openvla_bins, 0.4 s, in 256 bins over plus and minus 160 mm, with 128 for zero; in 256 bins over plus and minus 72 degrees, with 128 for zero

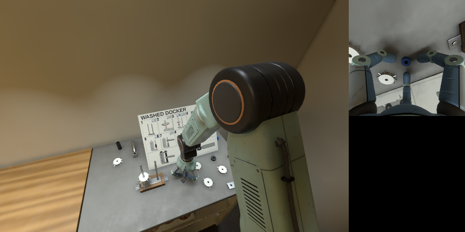R 56 298 687, 0 78 63, -73 -43 53, 47, tips 0 -32 133, 28 15 133, -27 16 133. Base. Camera 1534, 0 -78 -63

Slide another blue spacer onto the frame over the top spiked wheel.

128 133 132 128 128 128 17 128 139 128 118 122 128 138 122 128 128 128 128
